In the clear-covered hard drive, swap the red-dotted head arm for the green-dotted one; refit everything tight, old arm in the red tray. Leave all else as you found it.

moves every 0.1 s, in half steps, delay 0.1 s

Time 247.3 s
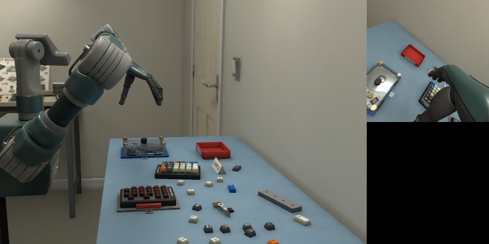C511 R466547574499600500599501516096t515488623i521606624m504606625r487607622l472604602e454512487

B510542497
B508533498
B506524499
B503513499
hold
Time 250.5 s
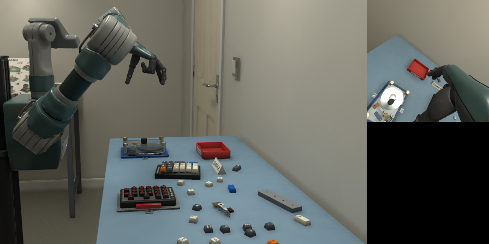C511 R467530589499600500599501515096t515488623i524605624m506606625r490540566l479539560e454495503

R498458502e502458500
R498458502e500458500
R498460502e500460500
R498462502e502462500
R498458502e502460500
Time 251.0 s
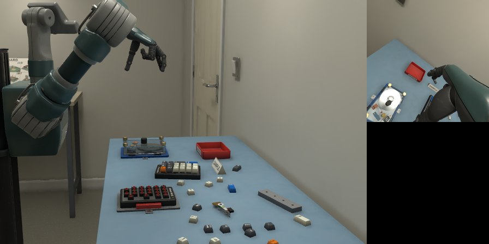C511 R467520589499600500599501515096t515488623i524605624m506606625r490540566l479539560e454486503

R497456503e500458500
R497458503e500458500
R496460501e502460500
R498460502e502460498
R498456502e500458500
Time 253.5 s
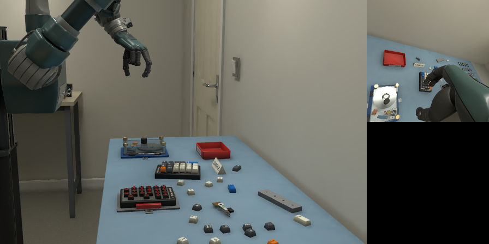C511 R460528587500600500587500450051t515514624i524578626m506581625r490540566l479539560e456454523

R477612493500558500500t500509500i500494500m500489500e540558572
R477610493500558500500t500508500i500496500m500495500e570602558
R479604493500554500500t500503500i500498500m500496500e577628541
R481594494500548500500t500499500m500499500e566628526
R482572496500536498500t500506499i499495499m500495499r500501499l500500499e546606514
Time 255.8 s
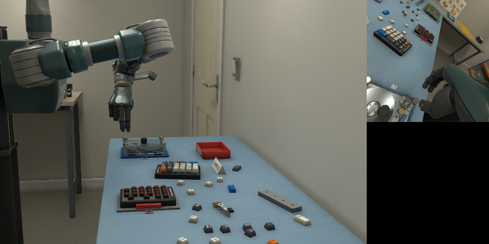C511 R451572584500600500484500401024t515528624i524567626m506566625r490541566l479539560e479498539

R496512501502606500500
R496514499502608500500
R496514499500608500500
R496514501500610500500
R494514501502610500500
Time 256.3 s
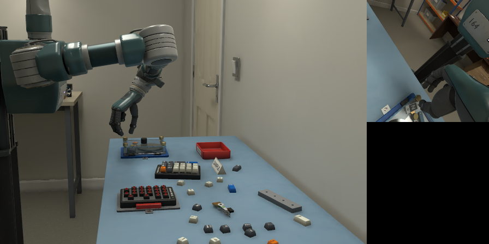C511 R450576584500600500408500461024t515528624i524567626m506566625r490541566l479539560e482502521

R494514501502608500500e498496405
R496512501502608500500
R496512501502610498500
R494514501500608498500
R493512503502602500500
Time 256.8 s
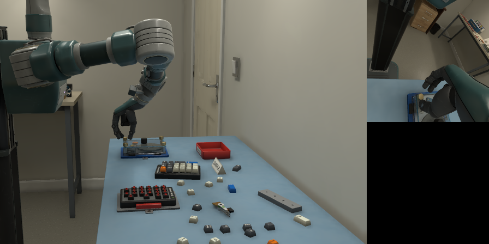C511 R450579584500600500414501550024t515528624i524567626m506566625r490541566l479539560e480500502

R495510505502594500500
R493508505502580500500
R493506505502564500500
R498508502500542500500
R500514500500522498500e479460559
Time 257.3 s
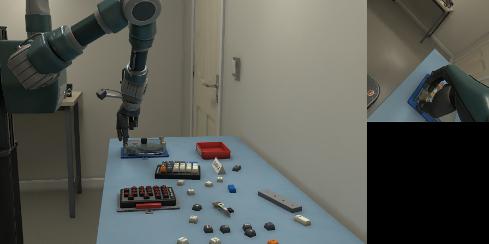C511 R449582584500600500470500595024t515528624i524567626m506566625r490541566l479539560e471473508

R500514500e497496524
Re503502507
hold
hold
hold
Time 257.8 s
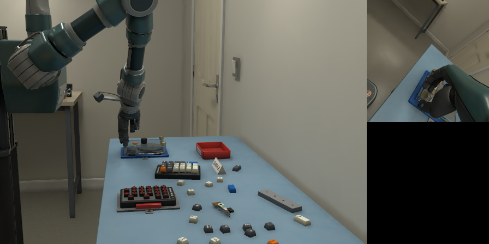C511 R450585584500600500476500597024t515528624i524567626m506566625r490541566l479539560e468468516

hold
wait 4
R495504503
R495506503
R498508502
R500508502
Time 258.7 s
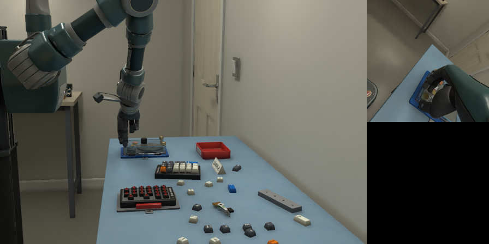C511 R449585585500600500476500597024t515528624i524567626m506566625r490541566l479539560e468468518

R498506502
R498506502e507510495
R498508500
R498500500m501501501
R498498500m501502501
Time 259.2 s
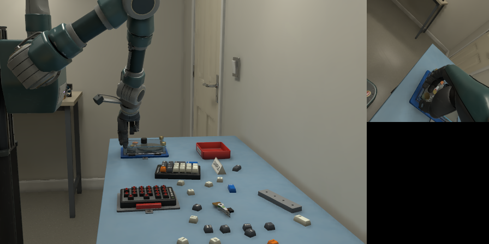C511 R450586585501600501476499597023t515528624i524567626m506565624r490541566l479539560e469470518

hold
hold
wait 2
R498498502
hold
R498498502m499500500
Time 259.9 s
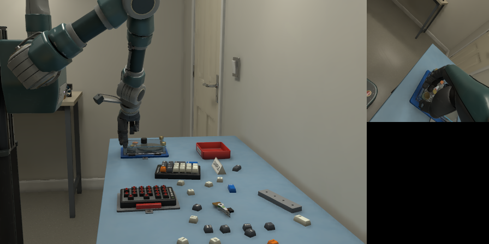C511 R450586585500600500476500597024t515528624i524567626m507567625r490541566l479539560e469469517

R498498502
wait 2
R500500502500502500500t500503500i500497500m500497500
R500500500500504500500t500505500i500494500m500495500
R500500500500506500500t500505500
R500500500500508500500t500505500i500494500m500495500
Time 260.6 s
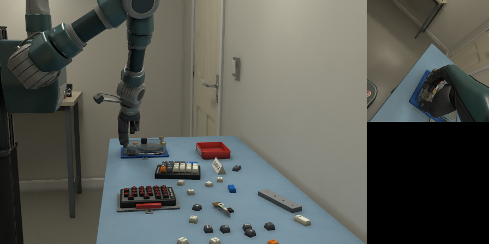C511 R450586584500600500478500597017t515531624i524563626m506564625r490541566l479539560e469469517

R498500502498514500500t500504500i500494500m500495500e496492507
R498498502500524500500t500505500i500494500m500495500
R498498502500538500500t500500499i500494500m500495500e492492517
R498500502500550500500t500503499i500498499m500499499e493492523
R498500502500564500500t501510497i499496498m500496498r500500498l500500499e498500528
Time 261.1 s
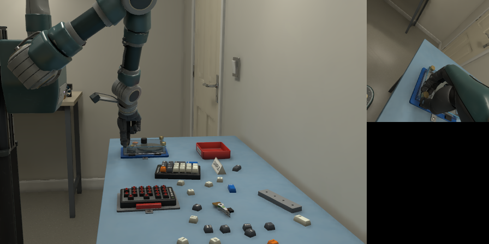C511 R450586584500600501496499600009t515533625i524557626m506559626r490541566l479539560e467467520

R498500502500576500500t502516495i498494497m500494496r500500497l500500497e510516522
R498502500498582500500t502515496i498495498m500494497l501500497e526540514
R500502500498584500500t503515495i498494498m500493497r500500497e540566506
R500500500498584500500t503516494i498493497m500492496r500500497l501501497e549590502
R500502500498580498500t503517494i498492497m500491496e552612505
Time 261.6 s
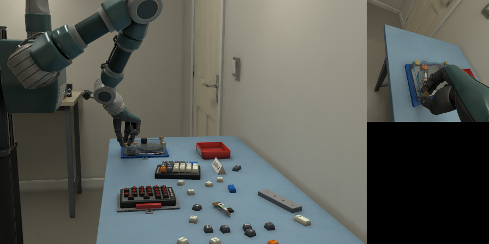C511 R450586585500600501561500579007t515535624i524556625m506559625r490540563l479539557e472474525

R500502498498566498500t502515495r500500497e539606508
R500500498498546500500r499500497l500500498e521578508
R500502498498526500500t502516495m499491496l500500498e511546504
Rr500501497l500500498
R498500498500502498500r500501498l500501498
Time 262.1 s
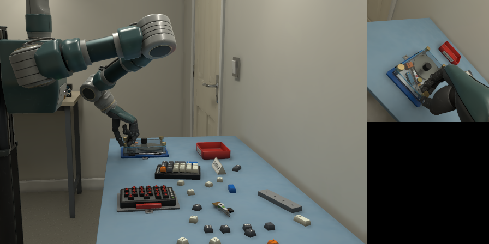C511 R449586585499600500593501538007t515536624i524556625m507559625r490540559l479540553e481497527

Rt502516494r500501498
hold
Rt502516494i498491497r500501499l500501499
R500502498500498500500t502518493i498490496m499490495e502504490
R500502498500494500500r500502499e504512482
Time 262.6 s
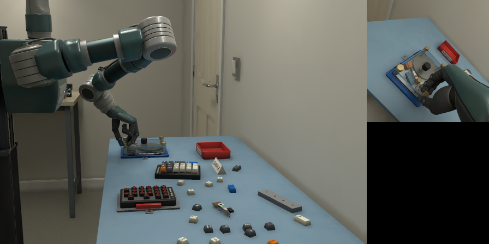C511 R449586585500600500593500537006t515536624i524556626m506559625r490542556l478541551e481497527

R498502500498486500500e508520473
R498502500498478500500e508524461
R498500500500466500500e506522442
R498500500502454500500
R498502500500440500500
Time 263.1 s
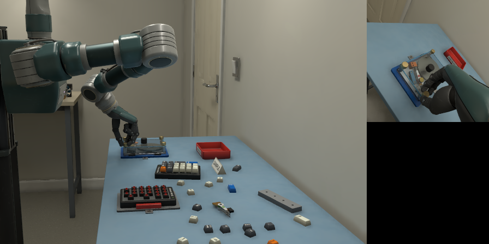C511 R449586585499600500581500559006t517537624i524557625m505558625r490543556l478542551e482502515

R496500499500430500500e484464429
R496500499500426500500
R498500500502424500500e477450444
R498500502502424500500t499517494i498489496m500491496
R498500502500424500500
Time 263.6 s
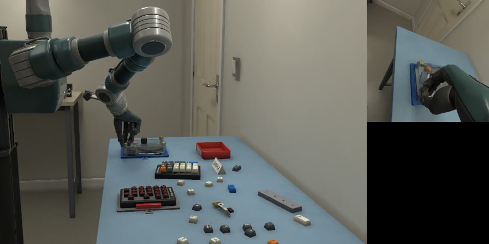C511 R450586584500600500527500596005t517537624i524556625m505558625r490543556l478542551e477490501

R498500502500424500500
R498500502502424500500
R500500502502426500500
R500500502500428500500e472440584
R500498502500426500500e478460577
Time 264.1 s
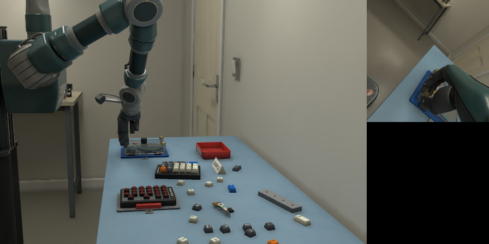C511 R450586584500600501459500591005t516536624i524555625m505558624r490543556l478542551e470471515

R502500502500426500500e492488558
R502500502498432500500e505508536
R502500502498442500500t499519493i498491497e510518521
R500500502500462500500
R499500504500484500500
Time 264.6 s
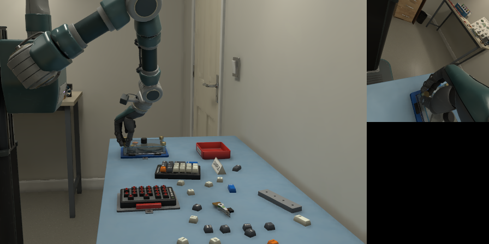C511 R450586584500600500418500557005t516536624i525555625m505558625r490543556l478542551e470471525

hold
hold
R497500503500500500500e506508493
R497500503500498500500t499517493i497491496e508510491
R497500503500494500500e508510493
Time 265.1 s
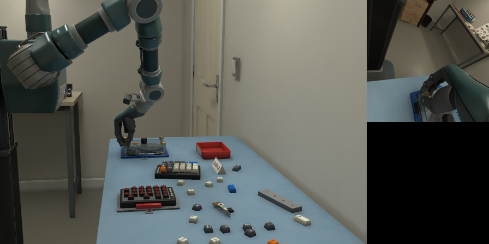C511 R450586584500600500416500553005t516536624i525555626m505558625r490543556l478542551e470472525

R497500503500492500500t498516494m500492497e507510495
R497500503500486500500e507514495
R497500503500476500500e511520496
R499500504500458500500e518532500
R499500504500440500500t499516494i498493497e525548505
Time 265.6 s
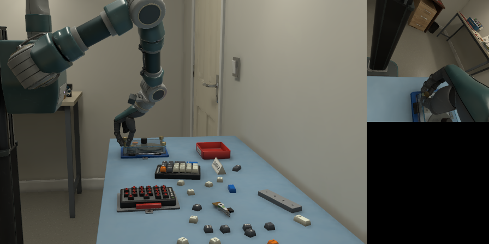C511 R450586584500600500406499535006t515536624i524555625m505558625r490543556l478542551e473477524

R497500503500416500500e530568513
R497500503500398500500e532588523
R499502504498390498500e528596532
R499502506498390498500e514574552
R499500506500390500500e502552560
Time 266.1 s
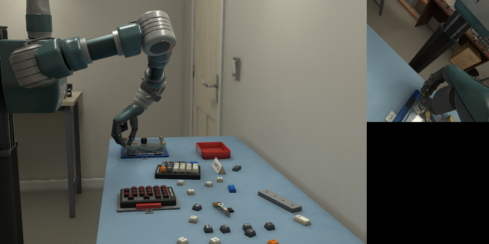C511 R450586584500600500410500457006t515536624i524555625m505558625r490543556l478542551e480493528

R497502503500388500500e502564549
R497502503498388500500e505586534
R495502503498388500500e502596527
R495502503500388498500
R496502501500388498500
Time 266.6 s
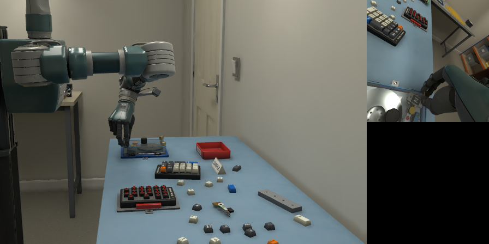C511 R450585585499600500500500400006t515536624i524555625m505558625r490543556l478542551e480514541

R496502501498388498500
R496502501498390500500
R496502499500390500500
R495502497500390500500
R495502497500390500500e525572430
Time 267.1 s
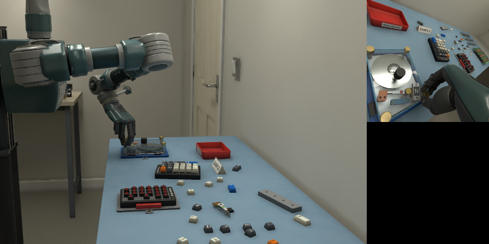C511 R450586585500600500580500441006t515536624i523555625m505558625r490543556l478542551e478507544

R495500497498392502500e529568412
R497502495500402502500
R495502495500416498500
R495500495500438500500
R497500495500458500500
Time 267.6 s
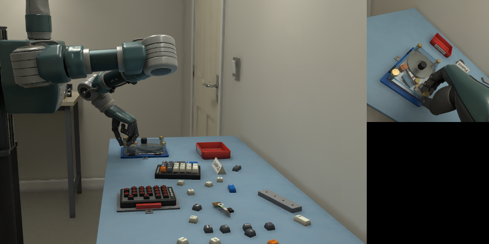C511 R449585585500600500597500524006t515536624i524556625m505558625r490543556l478542551e482509528

R497500497500480500500
hold
R497502497500500502500
hold
Rt499514495i498492497m500491496
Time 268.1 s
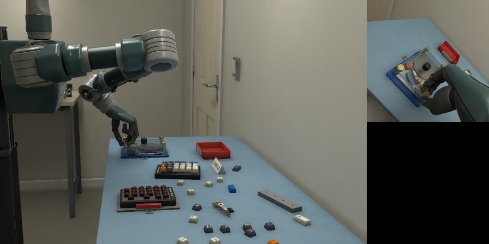C511 R449585585501600500593500538006t515536624i524556625m505559625r490543556l478542551e482505523

Rt499511497i499494498m500493497
R498500498500504500500t500504499i500498499m500498499
R498500498500506500500t500499500i500501500m500501500
R500500500500510502500t500499500m500501500
R500500500500518502500t500498500i499502500m500502500
R500500502500538500500t500498500i500502500m500502500
